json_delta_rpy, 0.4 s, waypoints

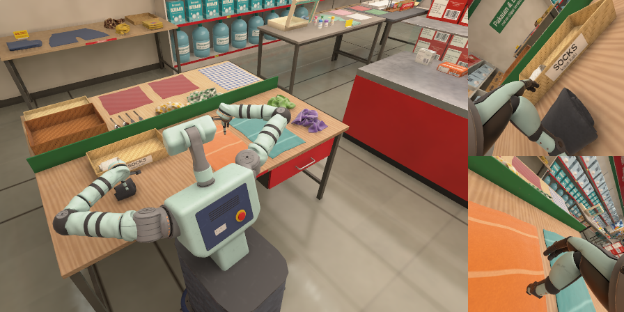R 536 -435 902, 0 0 -100, 70 -72 0, 59, tips 13 3 104, 18 75 106, 3 75 106. L 598 173 821, 8 0 -100, -99 9 -8, 81, tips 13 31 89, 18 -110 90, 3 -111 91. Base. Camera -509 396 1814, 58 -50 -64, -65 -76 0

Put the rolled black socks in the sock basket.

{"right": {"position": {"x": 0.0, "y": -0.1, "z": -0.1}, "thumb": {"thumb_x": 0.1, "thumb_y": -0.3, "thumb_z": 0.0}, "index": {"index_x": 0.0, "index_y": 0.2, "index_z": 0.0}, "middle": {"middle_x": 0.0, "middle_y": 0.2, "middle_z": 0.0}}, "left": {"position": {"x": 1.2, "y": -1.5, "z": -51.9}, "rotation": {"roll": 0.0, "pitch": 0.1, "yaw": 0.3}, "thumb": {"thumb_x": -0.1, "thumb_y": 0.2, "thumb_z": -0.2}, "index": {"index_x": -0.1, "index_y": -0.2, "index_z": -0.1}, "middle": {"middle_x": 0.0, "middle_y": -0.2, "middle_z": -0.1}}, "base": {"forward": 0.0, "left": -0.2, "turn_left": 0.0}}
